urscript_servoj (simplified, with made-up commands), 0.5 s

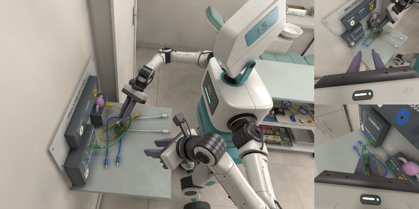R joints 67 35 -65 108 -117 65 23, 539 -9 157, 43 52 -74, 72 -69 -6, 16. L joints 105 82 -63 115 -64 87 -4, 413 287 374, 44 -45 -78, -72 -70 0, 40. Torso joints 361. Base. Camera 481 648 996, -11 -66 -74, -99 6 10
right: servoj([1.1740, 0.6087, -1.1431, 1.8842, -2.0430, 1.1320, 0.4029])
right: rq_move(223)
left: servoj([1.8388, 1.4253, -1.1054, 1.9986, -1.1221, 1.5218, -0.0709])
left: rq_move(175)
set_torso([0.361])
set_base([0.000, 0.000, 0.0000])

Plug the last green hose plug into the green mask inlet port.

right: servoj([1.1010, 0.6206, -1.1543, 1.9512, -2.3481, 1.2318, 0.8341])
right: rq_move(254)
set_base([0.000, 0.000, 0.0001])
